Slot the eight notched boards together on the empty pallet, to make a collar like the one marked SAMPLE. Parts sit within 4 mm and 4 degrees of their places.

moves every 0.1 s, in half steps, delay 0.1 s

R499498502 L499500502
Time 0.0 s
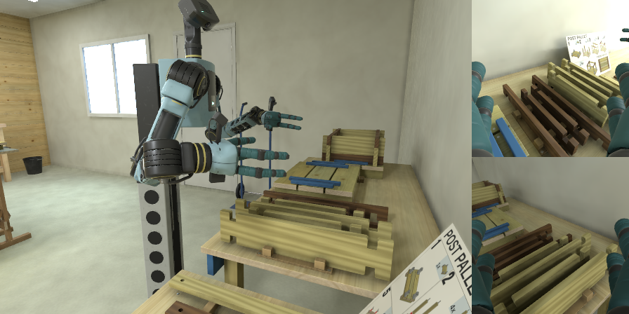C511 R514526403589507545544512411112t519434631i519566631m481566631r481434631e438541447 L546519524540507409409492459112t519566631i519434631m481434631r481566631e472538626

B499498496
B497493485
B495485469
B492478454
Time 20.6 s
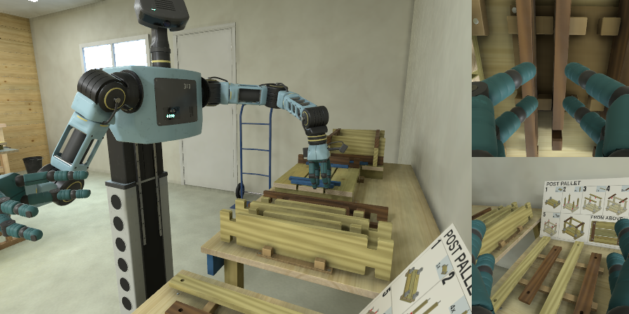C511 R428535358600507498497512401112t519434631i519566631m481566631r481434631e380550433 L569567476511599495456501410025t519520631i519479631m481480631r481521631e541494550

L493534496
hold
hold
hold
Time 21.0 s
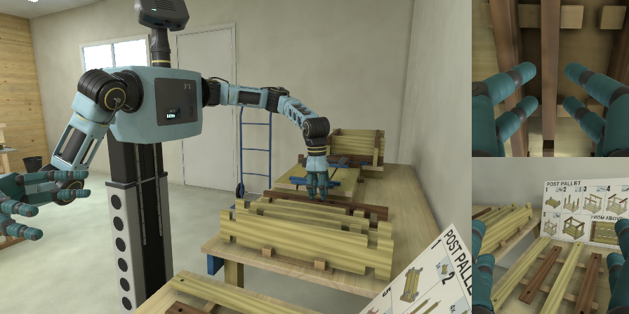C511 R428535358600507498497512401112t519434631i519566631m481566631r481434631e380550433 L567574474508600497456500410025t519520631i519479631m481480631r481521631e541498546

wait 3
L500500504
hold
L500500504
hold
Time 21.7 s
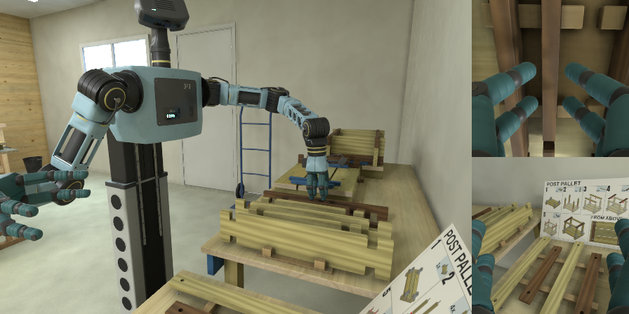C511 R428535358600507498497512401112t519434631i519566631m481566631r481434631e380550433 L567574475508600497456500410025t519520631i519479631m481480631r481521631e541498547

hold
L499516502
L498532504498502499500
L498544504
L498542504
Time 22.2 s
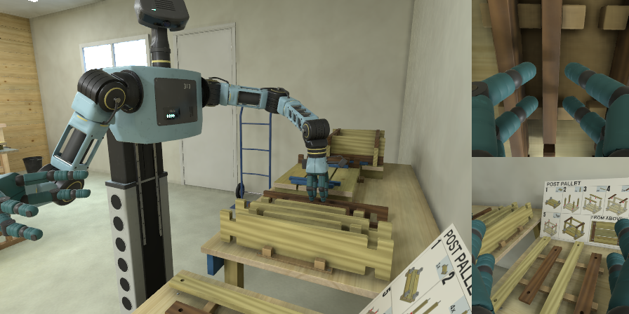C511 R428535358600507498497512401112t519434631i519566631m481566631r481434631e380550433 L567576475508600497456500410025t519520631i519479631m481480631r481521631e541499546

L499532502
L499520502t500495500i500505500m500504500r500495500
L499510502
Lt500495500i500505500m500504500
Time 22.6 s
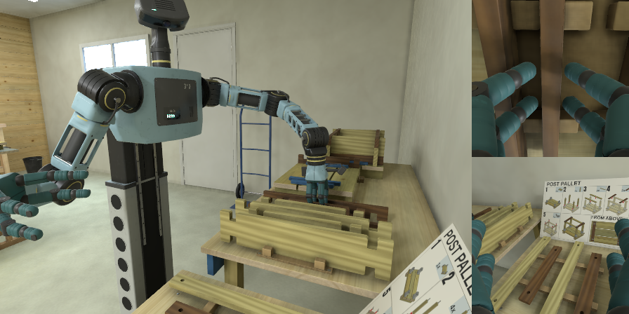C511 R428535358600507498497512401112t519434631i519566631m481566631r481434631e380550433 L567582475508600496455500411023t519519631i519480631m481480631r481520631e540501546

Lt500494500i500505500m500504500r500495500
L498502504t500499500i500501500m500504500
Lt500498499i500502499m500501499r500499499
Lt500488494i500519491m500517492r500483492
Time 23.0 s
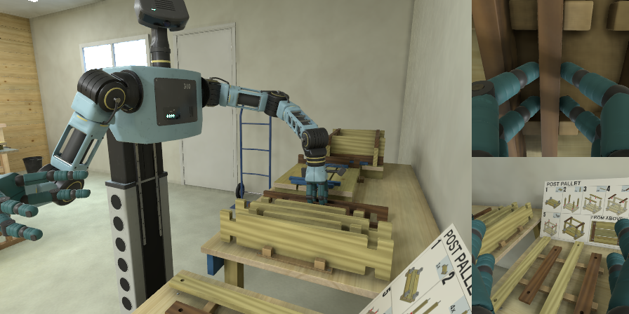C511 R428535358600507498497512401112t519434631i519566631m481566631r481434631e380550433 L567583475508600496455500411015t519515632i519484632m481484631r481515631e540502546

Lt500477488i500533481m500532482r500468482
Lt500471483i500541471m500540472r500460472
L499488502
L499468502m500539473
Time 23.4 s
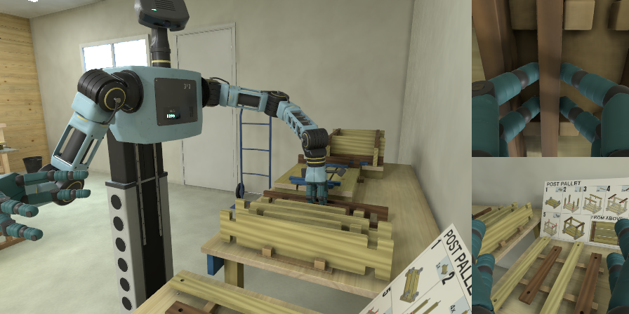C511 R428535358600507498497512401112t519434631i519566631m481566631r481434631e380550433 L567583475508600496455500411011t519513630i519486630m481486630r481513630e540502546

L499440502t500473484r500462473
L499410502
L500390513503500499500e503450526
L503382530504500497500e501446534
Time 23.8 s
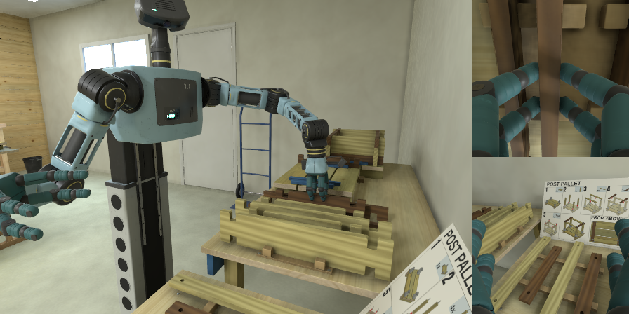C511 R428535358600507498498512401112t519434631i519566631m481566631r481434631e380550433 L567576475508600496455500411011t519513630i519486630m481486630r481513630e541499548

L508398562508500497500e497450552
L514428594512500495500e490462571
L517460620514500494500e484478583
L520480632514500494500e475488588
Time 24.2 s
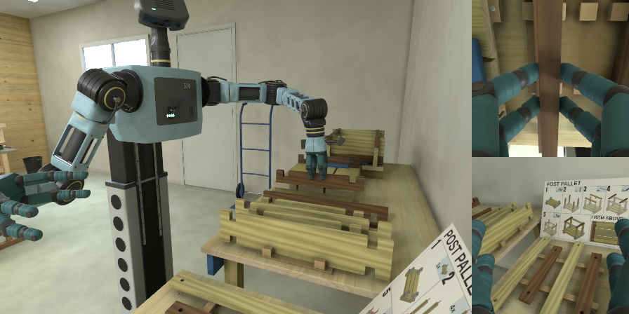C511 R428535358600507498498512401112t519434631i519566631m481566631r481434631e380549433 L569559485511599500455504411011t519513630i519486630m481486630r481513630e540491555

L520496637516500494500e470492588
L520504632517500493500
L516516613514500494500
L511528583512500495500
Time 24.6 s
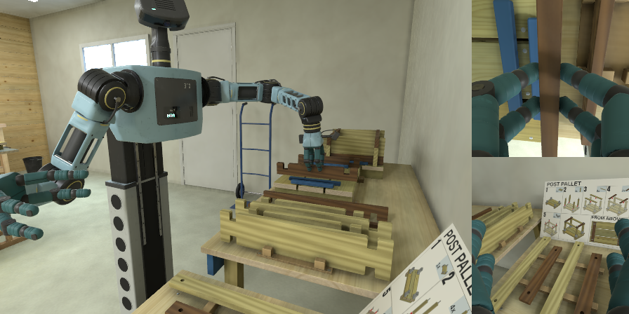C511 R428534358600507498498512401112t519434631i519566631m481566631r481434631e380549433 L572558503514599506455512412011t519513630i519486630m481486630r481513630e536489570

L506530552
L501522525
hold
L498502504
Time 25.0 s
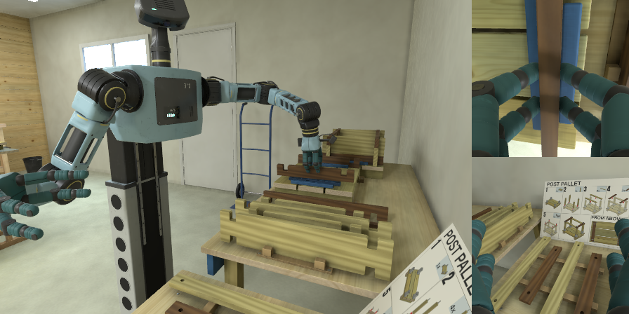C511 R428534358600507498497512401112t519434631i519566631m481566631r481434631e380549433 L573562514516598511455517412011t519513630i519486630m481486630r481513630e533490576

hold
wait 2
L498504499502500501500
L496508498504500500500
L496512498
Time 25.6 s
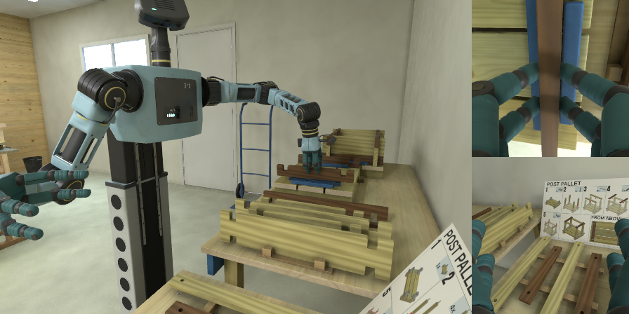C511 R428534358600507498497512401112t519434631i519566631m481566631r481434631e380549433 L573563515516598511455518412011t519513630i519486630m481486630r481513630e533490576

L497510501
L497508501
L496504498
L495502496
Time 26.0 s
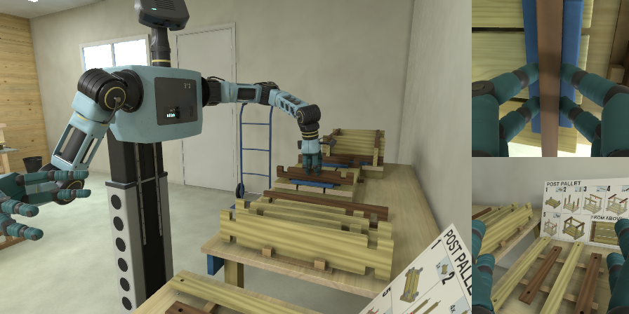C511 R428534358600507498497512401112t519434631i519566631m481566631r481434631e380549433 L573565514516598513455519413011t519513630i519486630m481486630r481513630e534491574

L495502496
L497504501494500504500
L501506507488500507500t500474485m500539472
L504510511480500510500
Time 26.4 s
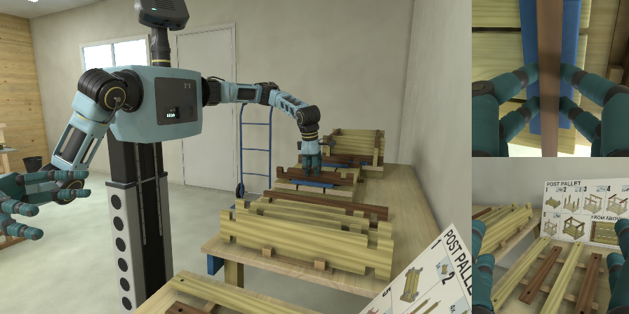C511 R428534358600507498497512401112t519434631i519566631m481566631r481434631e380549433 L573565514516598513455519413011t519513630i519486630m481486630r481513630e534491574

L505512513475500510500
L504512511478500509500
L502512510483500507500
hold
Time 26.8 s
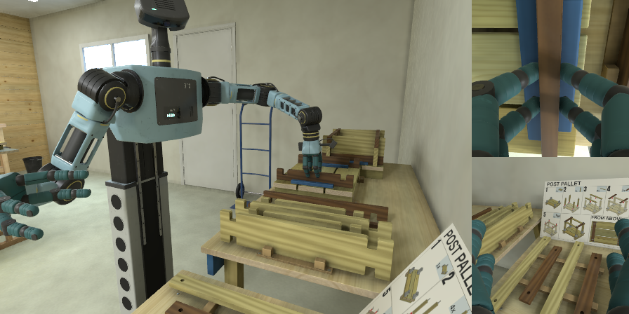C511 R428534358600507498497512401112t519434631i519566631m481566631r481434631e380549433 L573567515511599503455508411011t519513630i519486630m481486630r481513630e531492578

hold
hold
hold
Lt500486494i500523489m500522489r500478489
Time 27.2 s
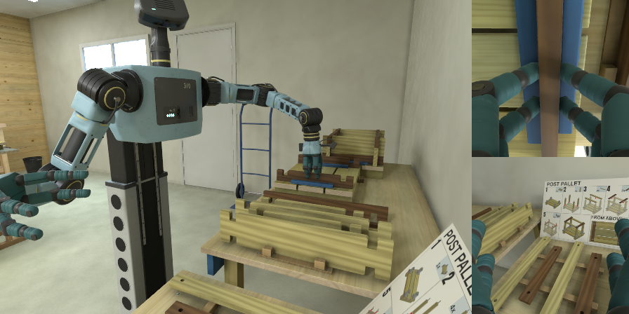C511 R428534358600507498497512401112t519434631i519566631m481566631r481434631e380549433 L574568515509600498454502411012t519513630i519485630m481486630r481514630e530492580

Lt500499500i500499500m500499500r500499500
Lt500502500i500498500m500498500r500502500
Lt500504500i500496500m500496500r500504500
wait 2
Lt500502500r500502500
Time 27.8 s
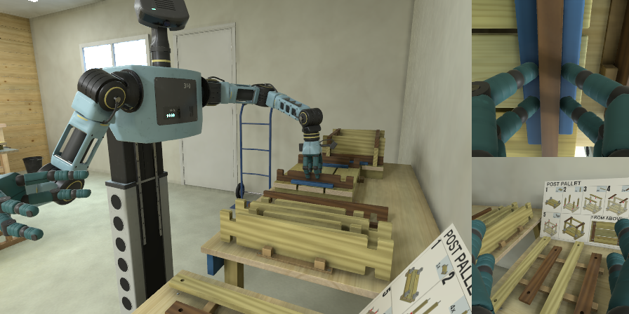C511 R428534358600507498497512401112t519434631i519566631m481566631r481434631e380549433 L574569516509600498454502411019t519517630i519482631m481482630r481517630e530493580

Lt500502500i500499500m500499500r500502500
L499486502
L499462502t500502501m500499501r500502501
L494440484496500494500m500499501
L485428453490500484500i500499500
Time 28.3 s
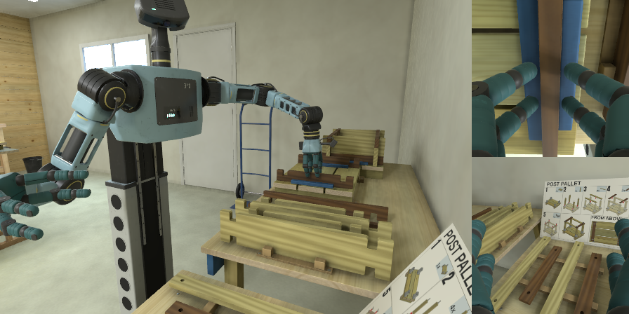C511 R428534358600507498497512401112t519434631i519566631m481566631r481434631e380549433 L574566515509600497454502411023t519520631i519480631m481480631r481520631e530492580

L475436419485500472500
L470454394480500464500
L467472381478500458500e523496462
L466484374475500455500e526498451
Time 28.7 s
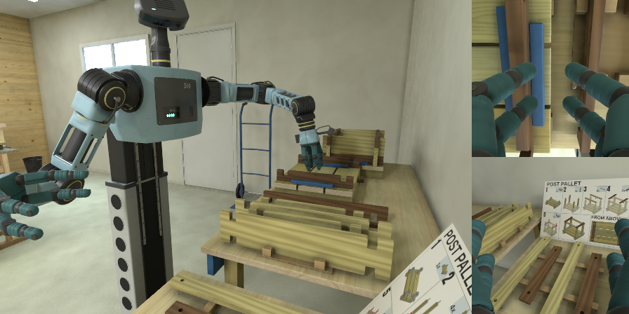C511 R428534358600507498497512401112t519434631i519566631m481566631r481434631e380549433 L571557505521597491455502411025t519521631i519480631m481480631r481521631e531490580

L461490370476502457500
L457492365476502462500
L449496364484502474500
L442498363492500489500
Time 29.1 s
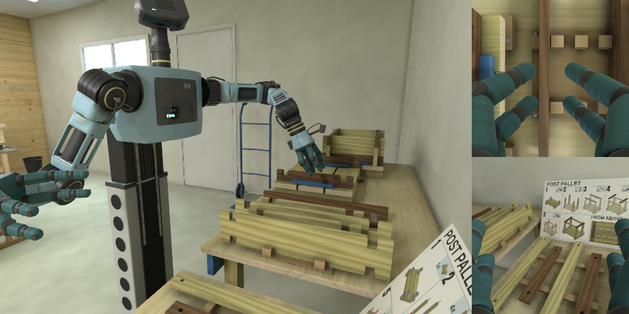C511 R428534358600507498497512401112t519434631i519566631m481566631r481434631e380550433 L566554482545587479455502411025t519521631i519479631m481480631r481521631e536491570

L437502365501500507500
L434504372511500523500
L430506379516500537500
L429506385519500543500
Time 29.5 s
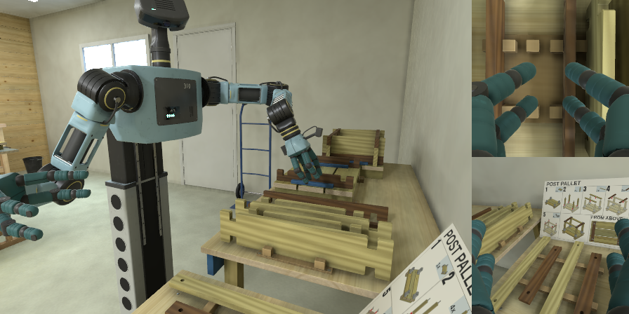C511 R428535358600507498497512401112t519434631i519566631m481566631r481434631e380550433 L556555460541589481455502411025t519521631i519479631m481480631r481521631e541492549

L429508390520500545500
L432516393520500545500
L440526408516500539500
L456540434511500528500
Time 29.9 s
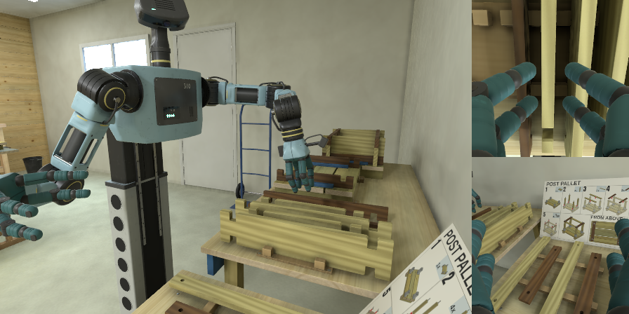C511 R428535358600507498497512401112t519434631i519566631m481566631r481434631e380550433 L545557443518598492455501411025t519521631i519479631m481480631r481521631e539494526

L474538463506500516500
L487528485
hold
hold
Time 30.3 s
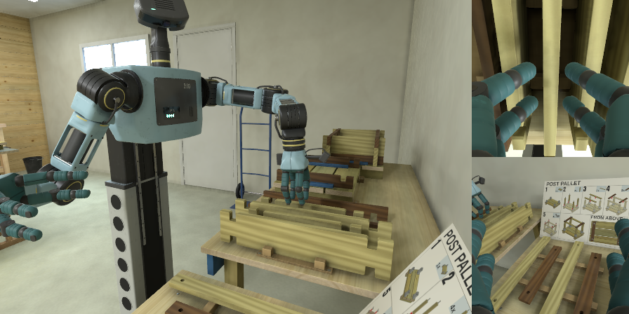C511 R428535358600507498497512401112t519434631i519566631m481566631r481434631e380550433 L541563436508600496455500411025t519521631i519479631m481480631r481521631e534498514

L499500502500500500500
hold
hold
hold
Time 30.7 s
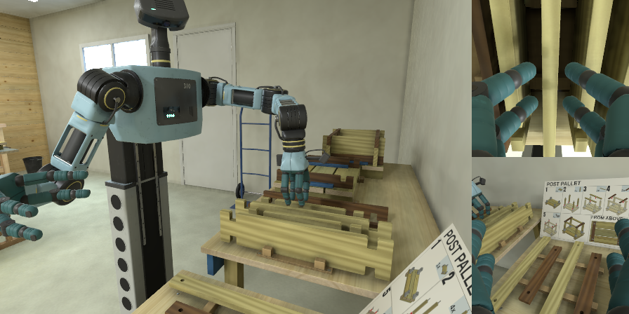C511 R428535358600507498497512401112t519434631i519566631m481566631r481434631e380550433 L540563435508600497455500411025t519521631i519479631m481480631r481521631e534498514

L500514504
L497532505
L497544505
L498544504
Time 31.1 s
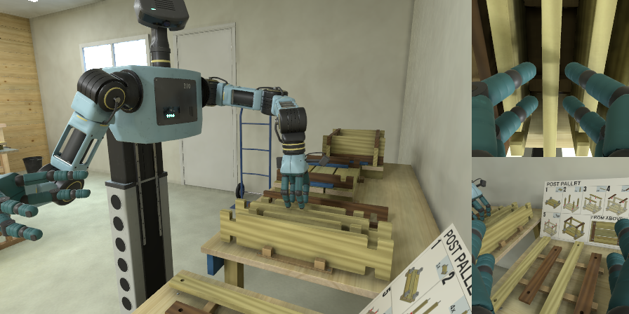C511 R428535358600507498497512401112t519434631i519566631m481566631r481434631e380550433 L540565436508600497455500411025t519521631i519479631m481480631r481521631e534499514

L499532502
L499520502t500495500i500504501m500506500r500494500
L499510502
Lt500494500i500505500m500506500r500494500
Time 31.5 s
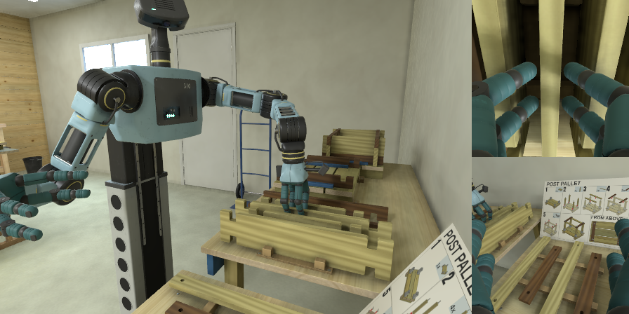C511 R428535358600507498497512401112t519434631i519566631m481566631r481434631e380550433 L540571436508600497455500411021t519518631i519481631m481482631r481518631e533502513

L500502504t500494500i500506500m500506500r500494500
Lt500499500i500506500m500501500r500499500
Lt500494497i500509496m500510496r500490496
Lt500483491i500525487m500527486r500474486
Lt500473485i500537475m500539474r500461474
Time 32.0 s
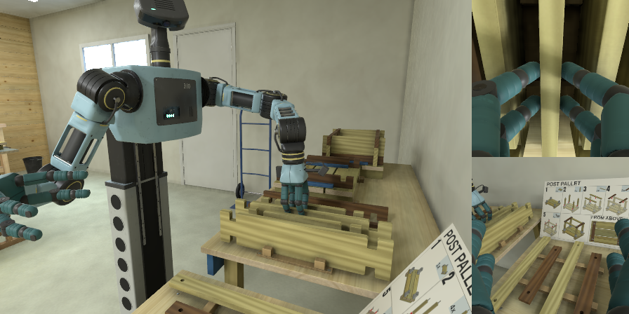C511 R428535358600507498497512401112t519434631i519566631m481566631r481434631e380550433 L540572436508600496455500411014t519515632i519485632m481485632r481515632e533502513

Lt500471483i500540471m500541470r500459470
L499488502m500541470
L499466502
L499434502t500473484
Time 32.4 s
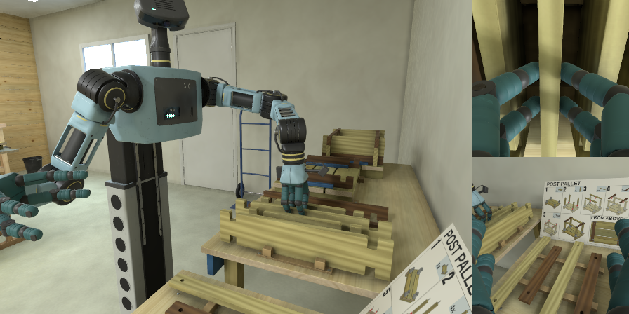C511 R428535358600507498497512401112t519434631i519566631m481566631r481434631e380550433 L540572436508600497455500411011t519513630i519486631m481486631r481513631e533502513

L499402502
L500374504498500499500
L503360508
L519366525500490500500
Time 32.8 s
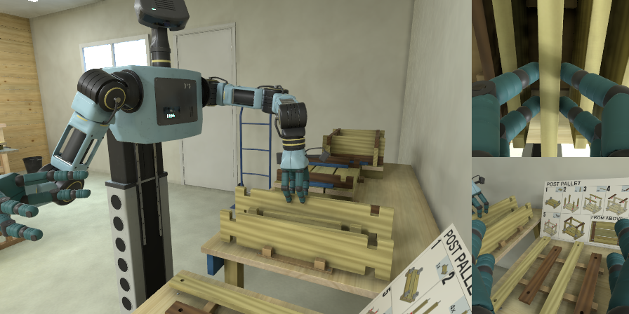C511 R428535358600507498498512401112t519434631i519566631m481566631r481434631e380550433 L540559436508600496455500411011t519513630i519486631m481486631r481513631e535497514

L540388551500478500500
L564420578500464500500e523456567
L579452599500456500500e525474581
L588476607500452500500e522488587
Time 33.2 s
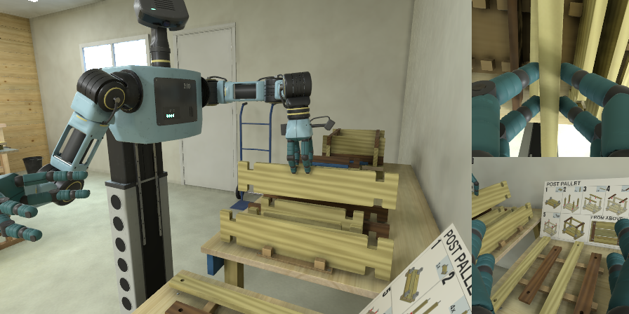C511 R428535358600507498498512401112t519434631i519566631m481566631r481434631e380550433 L544543440508600496461500408011t519513630i519486631m481486631r481513631e538488520

L589490610502450501500e517494584
L589496610502448501500
L588498612502448501500
L588496612501448498500
